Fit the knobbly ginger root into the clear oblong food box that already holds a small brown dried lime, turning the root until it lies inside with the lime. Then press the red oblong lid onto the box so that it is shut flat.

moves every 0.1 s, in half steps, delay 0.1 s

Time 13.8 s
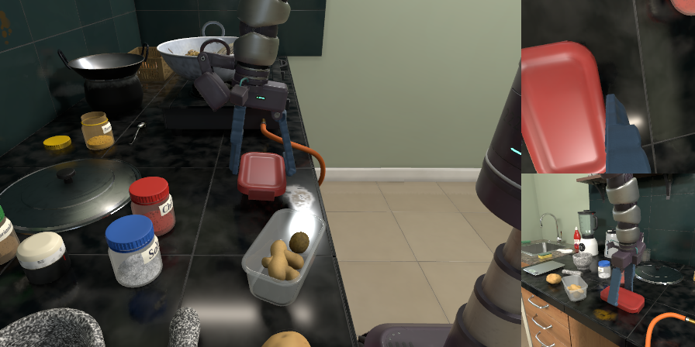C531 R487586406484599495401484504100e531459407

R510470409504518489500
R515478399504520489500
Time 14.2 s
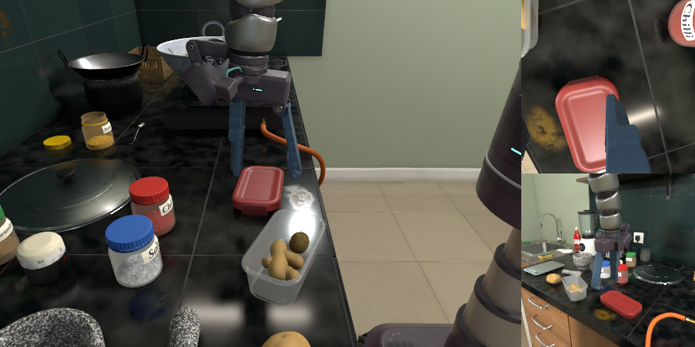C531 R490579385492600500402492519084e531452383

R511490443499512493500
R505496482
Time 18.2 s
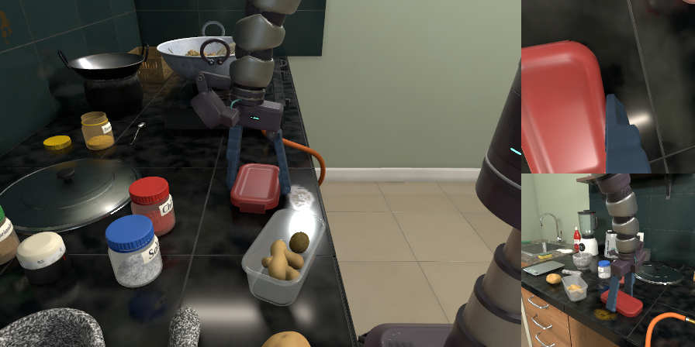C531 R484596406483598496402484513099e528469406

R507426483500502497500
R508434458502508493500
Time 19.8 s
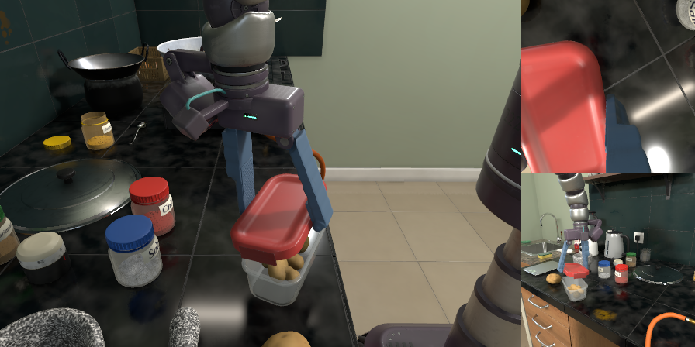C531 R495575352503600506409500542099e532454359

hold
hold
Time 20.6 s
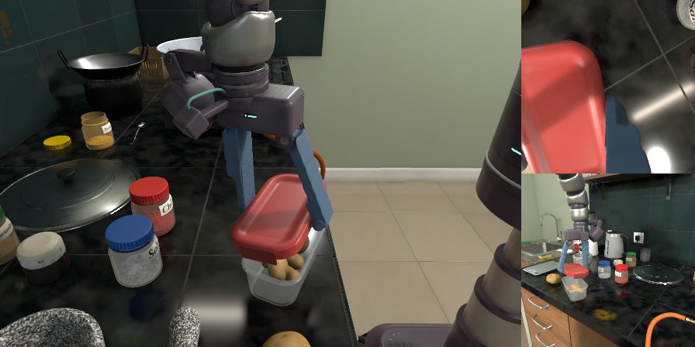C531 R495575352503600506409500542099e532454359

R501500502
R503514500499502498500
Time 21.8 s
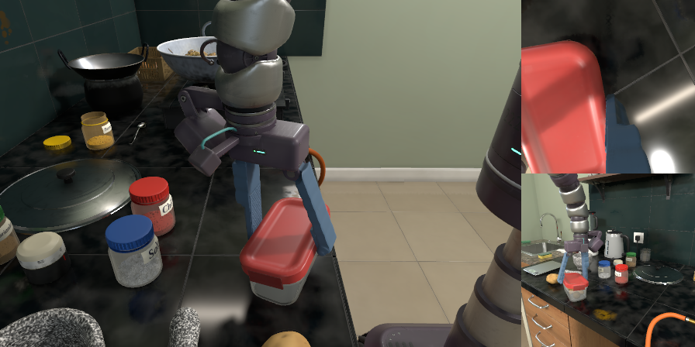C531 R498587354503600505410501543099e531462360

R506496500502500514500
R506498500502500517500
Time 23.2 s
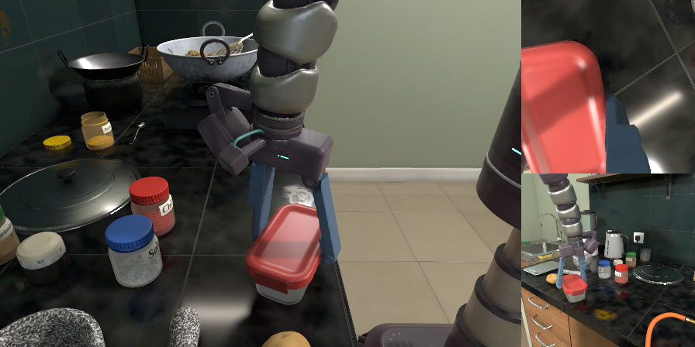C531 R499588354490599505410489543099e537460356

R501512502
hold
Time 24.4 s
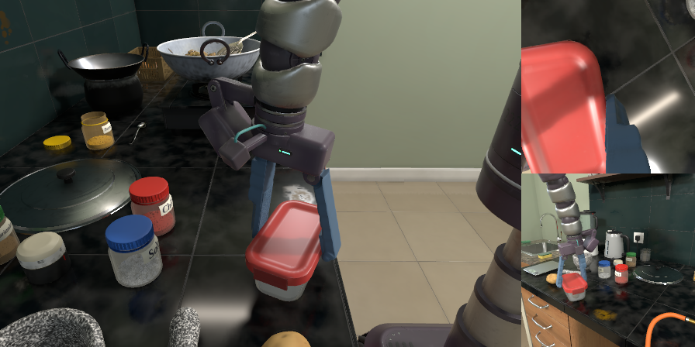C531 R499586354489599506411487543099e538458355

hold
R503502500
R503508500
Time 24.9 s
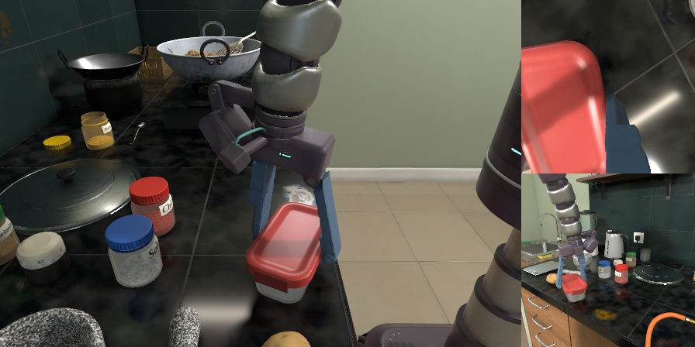C531 R499588354489599506410487543099e538459356

hold
R501498502
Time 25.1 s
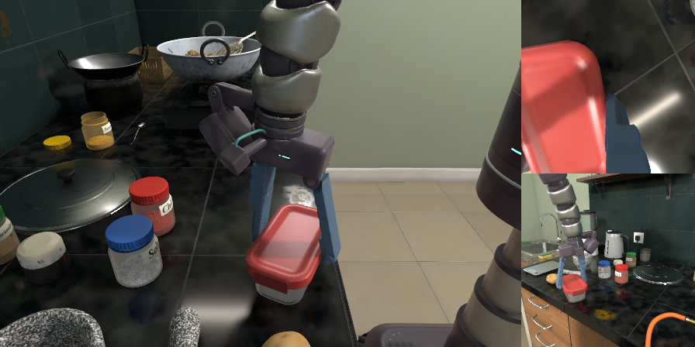C531 R499588354488599505411487543099e538459356

R498496504
R494492505
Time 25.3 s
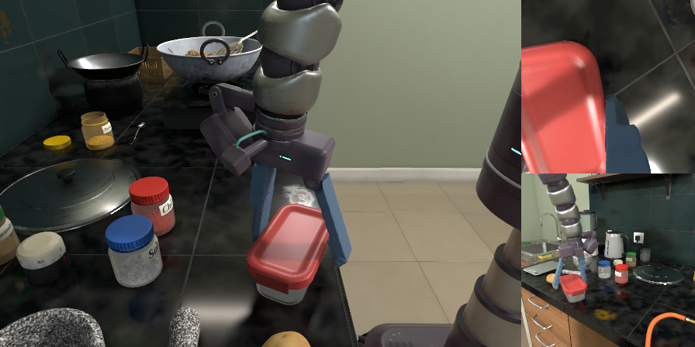C531 R499589354488599505411487543114e538459356

R495476504
R500456503
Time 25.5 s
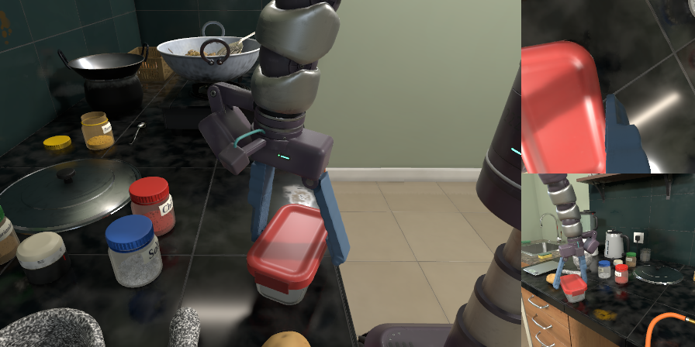C531 R498588354488599505411487543114e538458356

R507440502
R514434504
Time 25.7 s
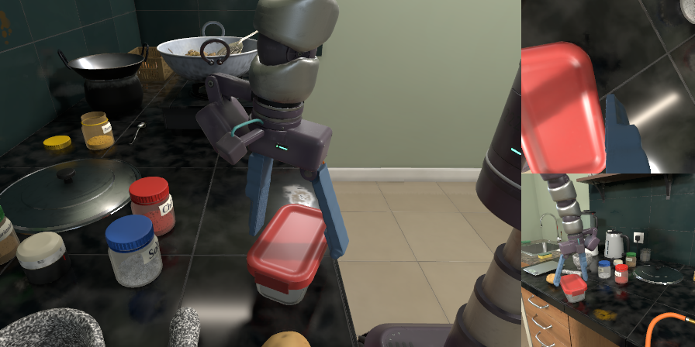C531 R498582354488599505411487543114e540452356

R528424507
R540416510
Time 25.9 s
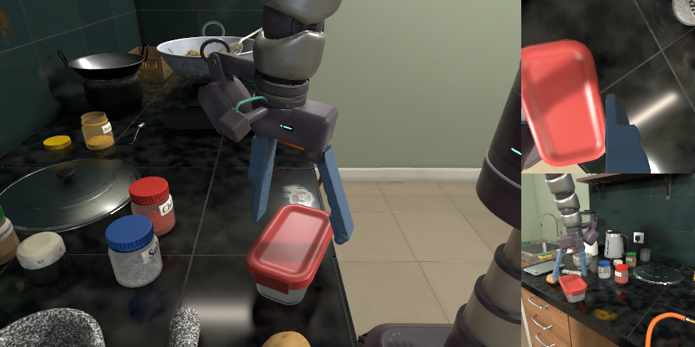C531 R499577354487599505411487543114e541449356

R546420510502500496500
R540428510
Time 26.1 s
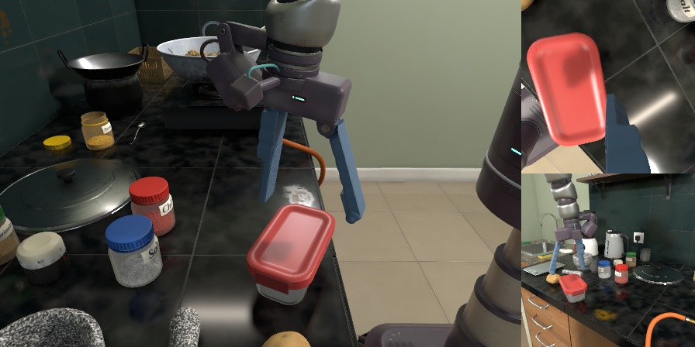C531 R503568355487599504411486543114e546440357

R529448509
R522468507
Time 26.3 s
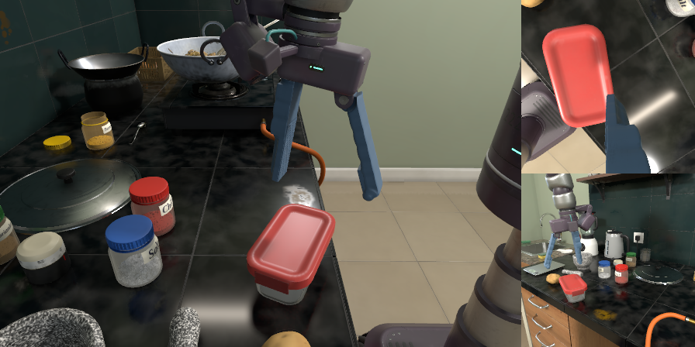C531 R508558357487599504411486543114e552431358

R511484504
hold
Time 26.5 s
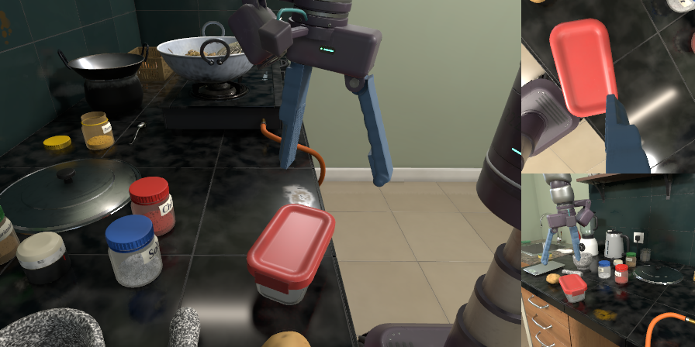C531 R510556357488599505410487543114e553429358

hold
hold
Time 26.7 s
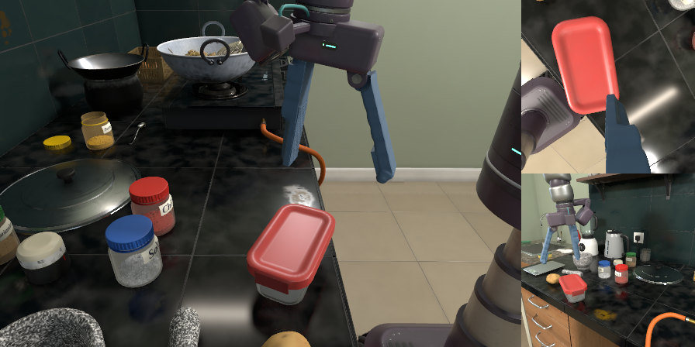C531 R510556357489599505410487543114e553429357

hold
hold
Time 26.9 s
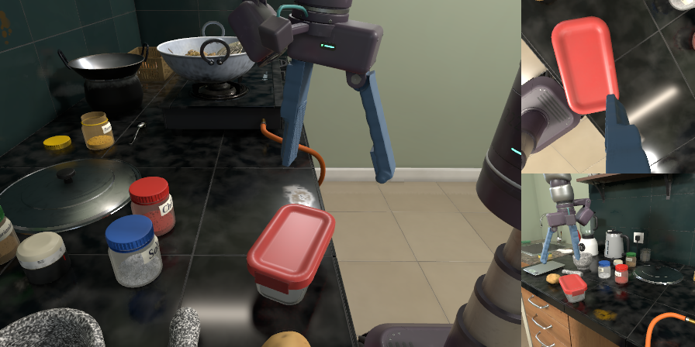C531 R510556357489599505410488543114e553429357

hold
hold
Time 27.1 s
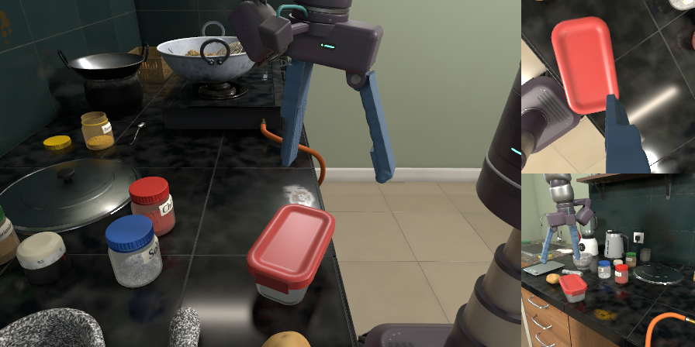C531 R510556357489599505410488543114e553429357

hold
hold
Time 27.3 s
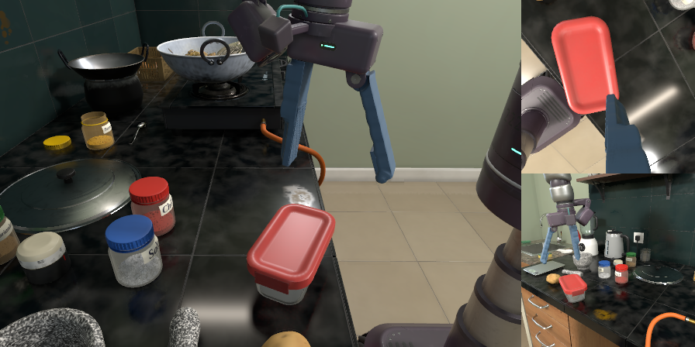C531 R510556357489599505410488543114e553429357

hold
hold
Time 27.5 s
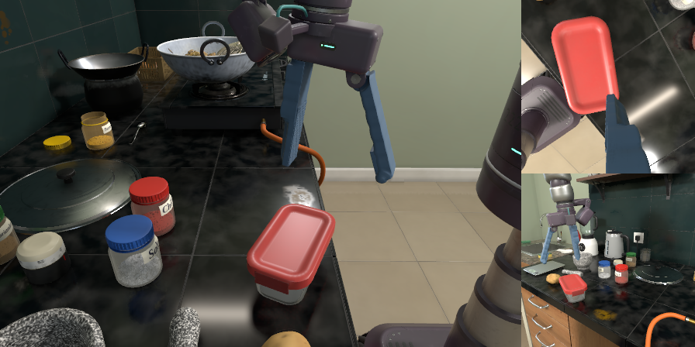C531 R510556357489599505410488543114e553429357

done
